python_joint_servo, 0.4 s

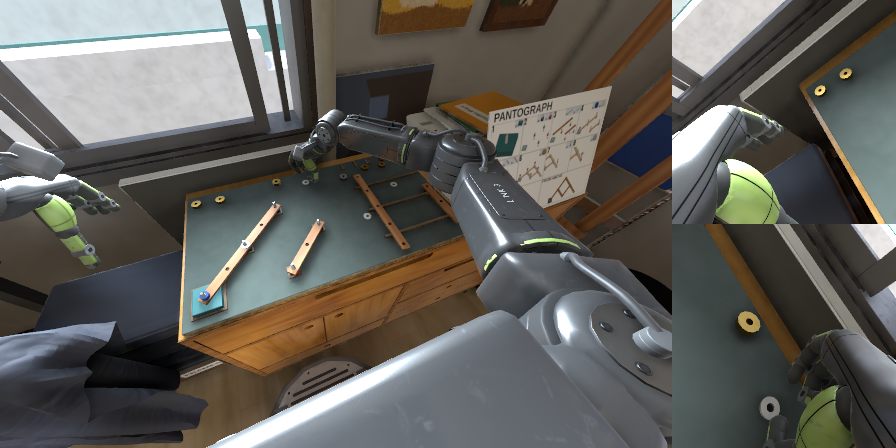R joints 82 29 -88 64 81 -48 7, 660 -141 31, 0 0 -100, 87 50 0, 19, tips 17 23 106, 17 71 108, 6 44 74, -10 40 66, -21 39 60. L joints 69 58 -40 125 66 -102 52, 440 251 206, 0 0 -100, -100 0 0, 96, tips 15 12 123, 21 -106 124, 4 -106 125, -13 -107 122, -28 -104 102. Torso joints 357. Base. Head -21 51. Camera 94 -27 499, 58 -23 -78, -36 -93 0
right.servo_j([1.430, 0.513, -1.539, 1.116, 1.410, -0.835, 0.114])
right.gripper.move(0.019)
right.move_thumb(0.017, 0.023, 0.106)
right.move_index(0.017, 0.071, 0.108)
right.move_middle(0.006, 0.044, 0.074)
right.move_ring(-0.010, 0.040, 0.066)
right.move_little(-0.021, 0.039, 0.060)
left.servo_j([1.205, 1.016, -0.705, 2.190, 1.150, -1.779, 0.909])
left.gripper.move(0.096)
left.move_thumb(0.015, 0.012, 0.123)
left.move_index(0.021, -0.106, 0.124)
left.move_middle(0.004, -0.106, 0.125)
left.move_ring(-0.013, -0.107, 0.122)
left.move_little(-0.028, -0.104, 0.102)
torso.move(0.357)
base.move(0.000, 0.000, 0.000)
head.move(-0.372, 0.890)

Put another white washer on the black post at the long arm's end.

right.servo_j([1.413, 0.511, -1.541, 1.111, 1.399, -0.818, 0.115])
right.move_index(0.016, 0.071, 0.107)
right.move_little(-0.022, 0.040, 0.059)
left.servo_j([1.205, 1.015, -0.706, 2.189, 1.150, -1.779, 0.908])
head.move(-0.370, 0.891)
